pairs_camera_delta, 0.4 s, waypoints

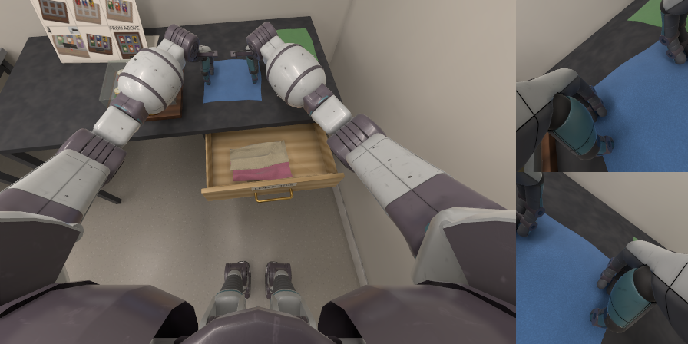R -19 -430 917, 0 41 91, -12 -90 41, 38, tips 21 29 153, 30 88 155, 6 86 155. L -216 -421 912, 1 42 91, -2 91 -42, 38, tips 21 -29 153, 30 -88 155, 6 -87 154. Base. Head 0 66. Camera 1522, 0 -41 -91

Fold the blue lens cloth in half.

R: position x=+0 y=+1 z=+1 rotation rx=-0.3 ry=+0.1 rz=+0.0 grip=-28 thumb thumb_x=+2 thumb_y=+19 thumb_z=-4 index index_x=+0 index_y=-14 index_z=-3 middle middle_x=+0 middle_y=-8 middle_z=-2 | L: position x=-1 y=+1 z=+2 rotation rx=-0.4 ry=-0.2 rz=+0.0 grip=-10 thumb thumb_x=+0 thumb_y=-9 thumb_z=-1 index index_x=+0 index_y=+6 index_z=-1 middle middle_x=+0 middle_y=+2 middle_z=+0 | base forward=+0 left=+0 turn_left=+0.0 | head pan=-0.2 tilt=+0.0
